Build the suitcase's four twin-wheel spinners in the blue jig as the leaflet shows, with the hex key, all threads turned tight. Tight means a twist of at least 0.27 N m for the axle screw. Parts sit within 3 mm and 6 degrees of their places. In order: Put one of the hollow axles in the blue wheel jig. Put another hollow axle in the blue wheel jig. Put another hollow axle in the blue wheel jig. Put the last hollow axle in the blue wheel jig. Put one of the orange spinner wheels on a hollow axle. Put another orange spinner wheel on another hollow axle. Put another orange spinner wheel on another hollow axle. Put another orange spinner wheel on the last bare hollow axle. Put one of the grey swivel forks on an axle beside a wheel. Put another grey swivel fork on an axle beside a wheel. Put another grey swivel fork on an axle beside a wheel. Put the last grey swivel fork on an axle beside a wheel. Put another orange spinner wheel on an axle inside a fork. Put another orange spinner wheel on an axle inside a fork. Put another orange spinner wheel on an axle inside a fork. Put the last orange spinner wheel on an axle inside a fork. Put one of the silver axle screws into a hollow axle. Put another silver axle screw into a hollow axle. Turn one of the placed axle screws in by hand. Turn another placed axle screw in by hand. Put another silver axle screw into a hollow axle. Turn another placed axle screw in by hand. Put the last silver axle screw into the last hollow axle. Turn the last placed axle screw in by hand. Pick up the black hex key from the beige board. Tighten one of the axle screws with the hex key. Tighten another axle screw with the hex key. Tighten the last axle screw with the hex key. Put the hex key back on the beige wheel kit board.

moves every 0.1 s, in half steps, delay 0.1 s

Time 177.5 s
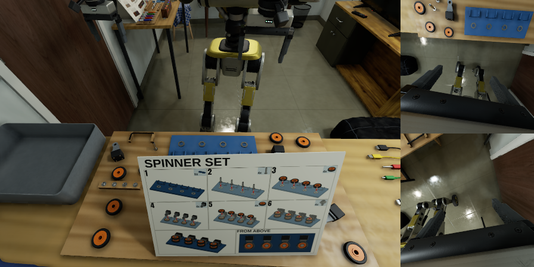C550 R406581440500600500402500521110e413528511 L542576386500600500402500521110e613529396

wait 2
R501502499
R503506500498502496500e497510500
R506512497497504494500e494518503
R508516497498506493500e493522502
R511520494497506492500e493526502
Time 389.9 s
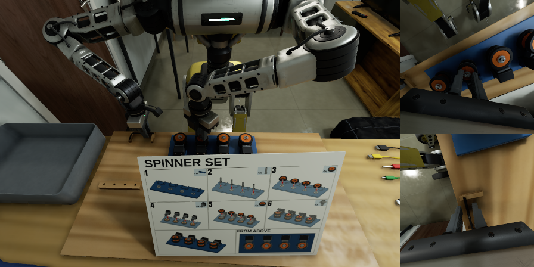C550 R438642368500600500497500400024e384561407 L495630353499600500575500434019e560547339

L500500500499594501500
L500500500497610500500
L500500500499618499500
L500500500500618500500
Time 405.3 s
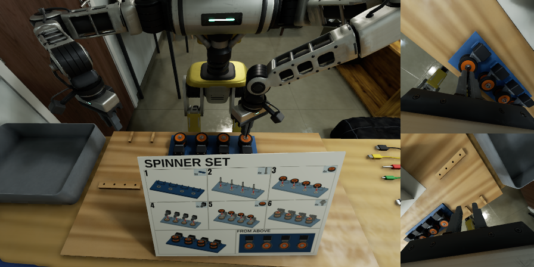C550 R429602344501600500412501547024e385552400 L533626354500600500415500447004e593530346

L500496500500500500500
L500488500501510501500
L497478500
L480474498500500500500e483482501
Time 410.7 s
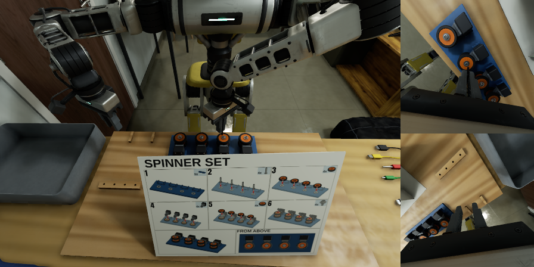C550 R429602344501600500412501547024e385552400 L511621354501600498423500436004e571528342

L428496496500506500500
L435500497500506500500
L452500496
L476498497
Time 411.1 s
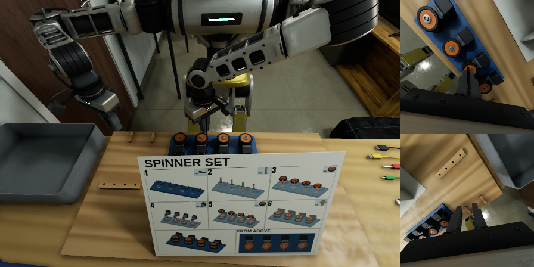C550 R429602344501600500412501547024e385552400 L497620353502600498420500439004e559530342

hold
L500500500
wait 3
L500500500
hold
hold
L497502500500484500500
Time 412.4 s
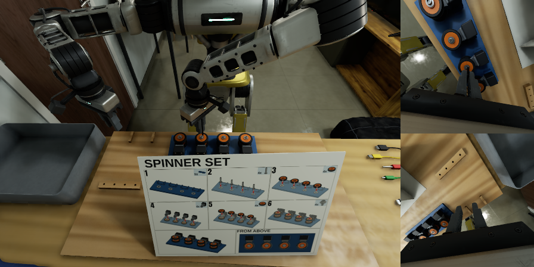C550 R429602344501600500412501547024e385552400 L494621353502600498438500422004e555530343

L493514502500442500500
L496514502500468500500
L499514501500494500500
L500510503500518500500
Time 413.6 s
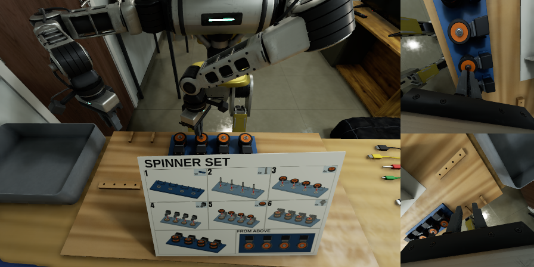C550 R429602344501600500412501547024e385552400 L492626354502600499452500412004e552533343

L504502504500578500500e504504498
L506504505500596500500
L507504504500590500500
L504504501500558500500
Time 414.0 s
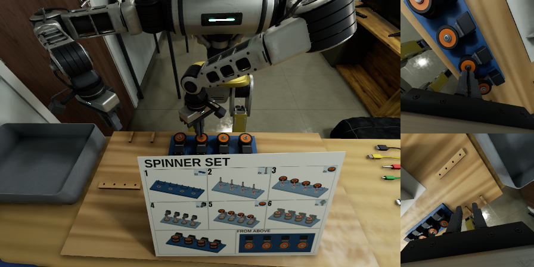C550 R429602344501600500412501547024e385552400 L493626355501600498420500440004e553534342

L500504500499524499500
L500504500497508500500
hold
hold
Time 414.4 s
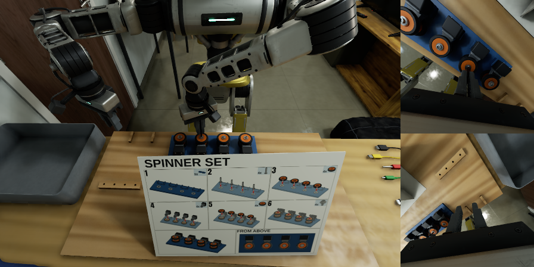C550 R429602344501600500412501547024e385552400 L494626356501600498408500462004e554534342

L499504499500490500500
L497504497500474500500
L497504497500456500500
L496502496500442500500
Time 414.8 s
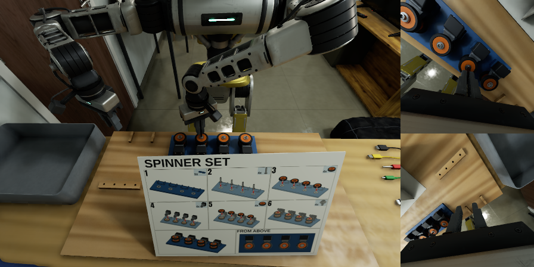C550 R429602344501600500412501547024e385552400 L493626356501600498411500455004e553534342

L496502496500436500500e492492503
L496502496500444500500
R500500500 L499500499500472500500
L500496500500500500500
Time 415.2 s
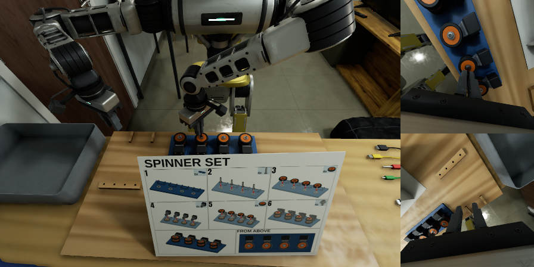C550 R429602344501600500412501547024e385552400 L493626355502600499437500423004e552533343

L500486500500510500500
L497476500
L482476499500506500500
L462478497500510500500
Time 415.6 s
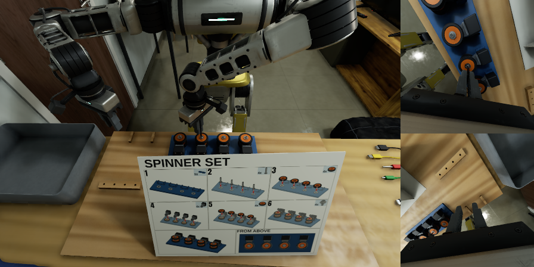C550 R429602344501600500412501547024e385552400 L492623355502600498436500424004e552532343

L440486497500516500500
L428494496500520500500
L436500498500518500500
L453500498499512501500
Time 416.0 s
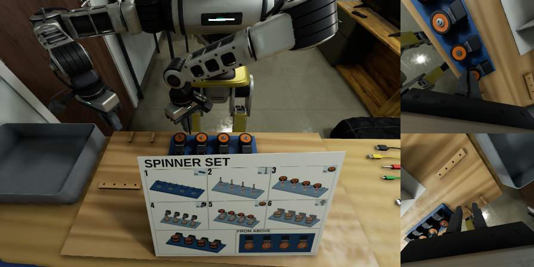C550 R429602344501600500412500547024e385552400 L481620354502600499428501431004e544534345

L476500500
hold
hold
hold
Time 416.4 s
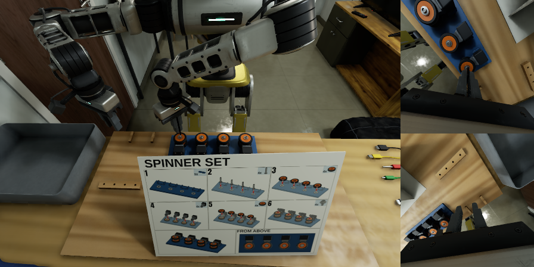C550 R429602344501600500412501547024e385552400 L475620354502600498424500435004e539536346

hold
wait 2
L497502500500494500500
L496506502500484500500
L492510506500472500500
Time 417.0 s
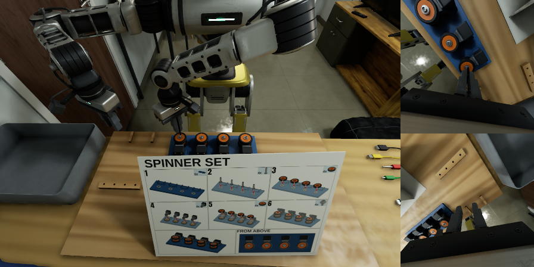C550 R429602344501600500412501547024e385552400 L475620354502600498426500432004e539536346

L490514507501464501500
L492514506501466501500e494524497
L493514505500474500500e498528496
L496514502500488500500e494514500
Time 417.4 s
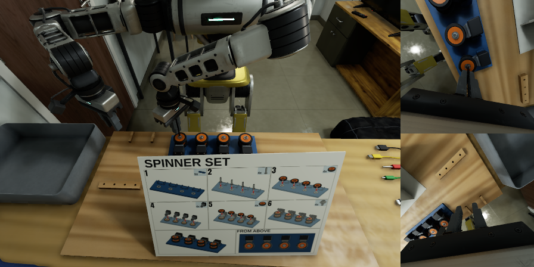C550 R429602344501600500412501547024e385552400 L473623355502600499444500417004e538538346

L499514501500502500500e496504502
L501508501500520500500e501506499
L503506503500534500500
L501504501500534500500
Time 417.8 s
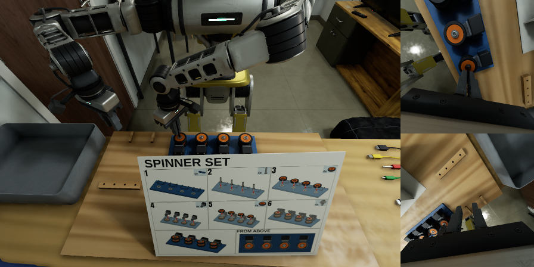C550 R429602344501600500412501547024e385552400 L473625356502600499439500421004e537541346

L501504501500526500500
L500502500500514500500
hold
L500500500
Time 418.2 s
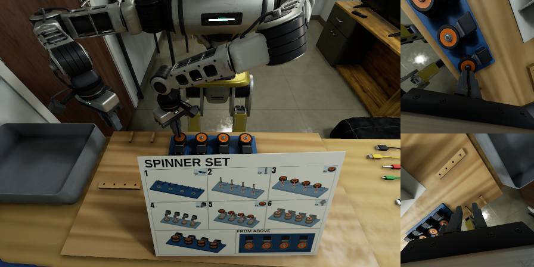C550 R429602344501600500412501547024e385552400 L473626356502600498427500431004e537542346

hold
L500500500500506500500
L501502501500538500500
L506502503500574500500
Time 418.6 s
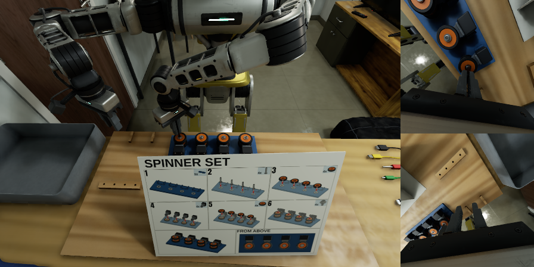C550 R429602344501600500412501547024e385552400 L473626356502600498424500435004e537542346

L507502504500592500500
L507504501500590500500
L503504500499558501500
L501504499499524501500
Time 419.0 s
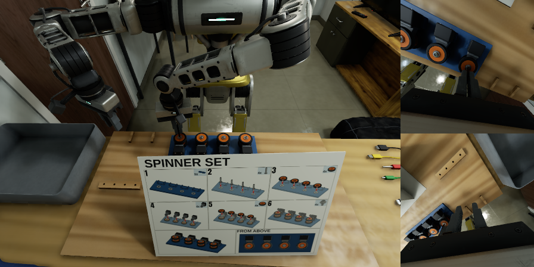C550 R429602344501600500412501547024e385552400 L474626357501600498401500489004e539543345

hold
hold
hold
L499504499500490500500
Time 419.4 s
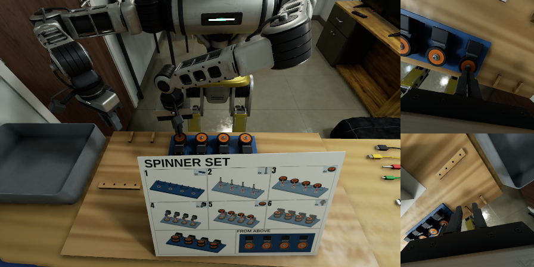C550 R429602344501600500412501547024e385552400 L475626357500600498400500493004e540543345

L497504497500476500500
L496504499500460500500
L494502497500446500500
L494502497500440500500
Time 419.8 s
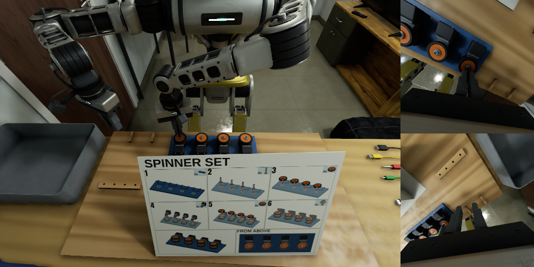C550 R429602344501600500412501547024e385552400 L474626356501600498404500473004e539543345

L494502497500444500500
L497502497500464500500e493490505
L499500499
L500494500499502501500
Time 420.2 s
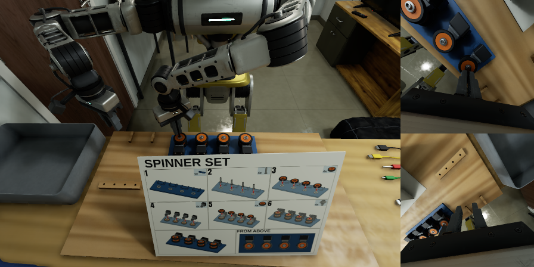C550 R429602344501600500412501547024e385552400 L473626356502600499417501444004e538542346

L500484500499508501500
L500472500500508500500
L500464500
L500464500
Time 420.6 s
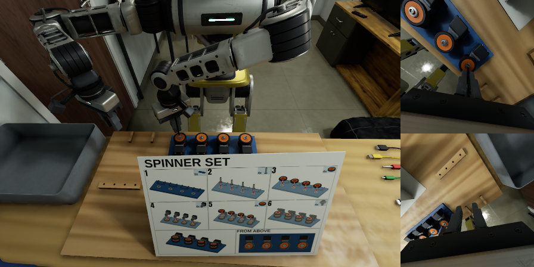C550 R429602344501600500412501547024e385552400 L473621356501600498415500448004e539540346

L500470500
L500482500
hold
hold
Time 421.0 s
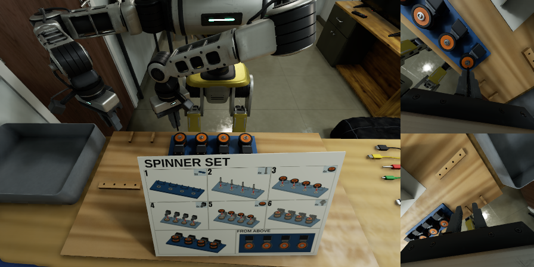C550 R429602344501600500412501547024e385552400 L473616356501600498415500448004e540537346

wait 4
R504498496500500497500 L504500496502490504500
R510496490501500493500 L508498491506478511500
R519490482502498486500 L516496482515458519500
R526486475504496481500 L523494475524440527500
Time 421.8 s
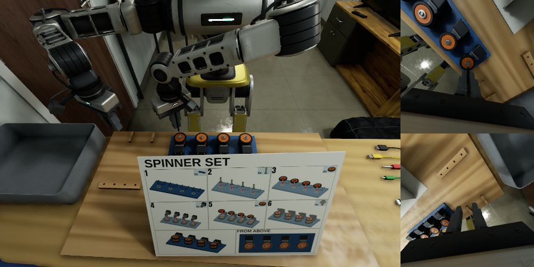C550 R430602343503600500412503547024e385552400 L474616355498600500419498442004e543537345

R531482469503496476500 L524490471534426531500
R534480466503496473500 L519488471541418532500
R531482469505496474500e508496474 L499486477549418529500
R529484472503496479500e508494474 L475486485558420526500
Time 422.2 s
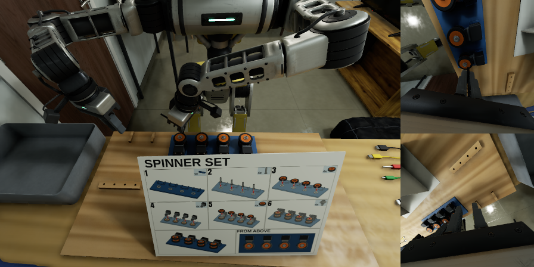C550 R436598336520598503412516545024e386552395 L479614349472595515459502409004e563542339

R522488479501496484500 L453484492563424523500
R514492488501498490500 L436484495569428520500
L431482498574434517500
R501500499500500497500 L431482498580440514500
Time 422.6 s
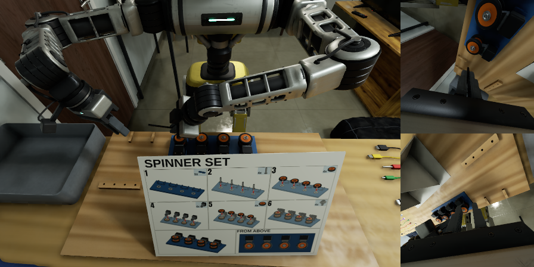C550 R441595332531595506413526543024e388552391 L470611347444577531510543410004e571554339

L431480498584446512500
L433480498587452509500
L439482498582462505500
L448484498574470506500
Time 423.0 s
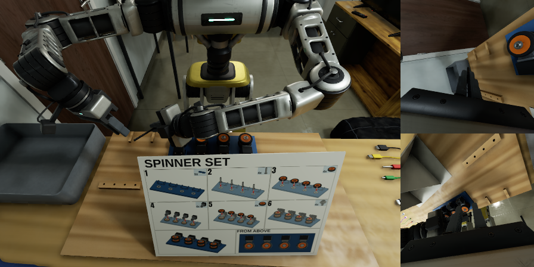C550 R441595332532594506414527543024e388552391 L455607347423547542532587462004e567570341

L463488499554480504500
L477492498534490502500
L490496499516496501500
L497500500
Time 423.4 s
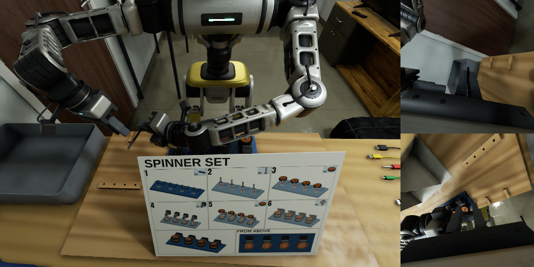C550 R441595332532594506414527543024e388552391 L447604346415527546533594506004e561579344

hold
hold
R500504500
R503510500501500501500
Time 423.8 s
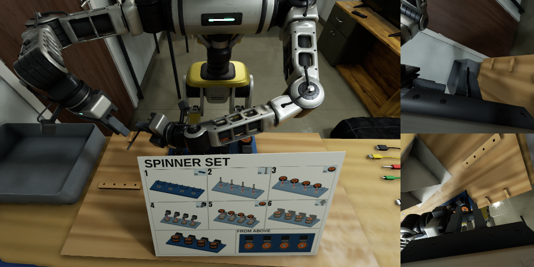C550 R441595332532594506414527543024e388552391 L446604346415526545533594508004e561580345

R506522500503500500500
R508530500
R507532501501500499500
R509532503
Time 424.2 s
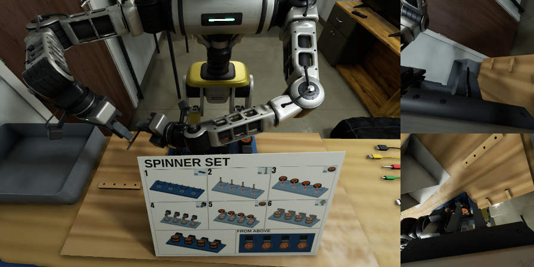C550 R443600332533594507414527543024e388553390 L446604346415526546533594507004e561580345

R511532502
R511528502
R507520501
R503512500
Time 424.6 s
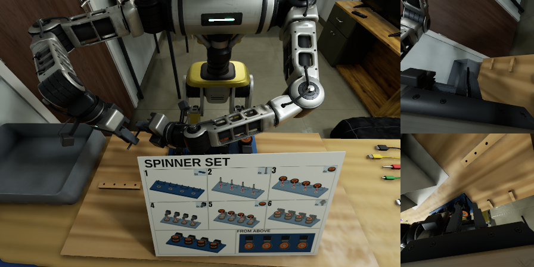C550 R445606332533594507414527543024e388555389 L446604346415526546533594507004e561580345

hold
hold
hold
R500500500501500501476
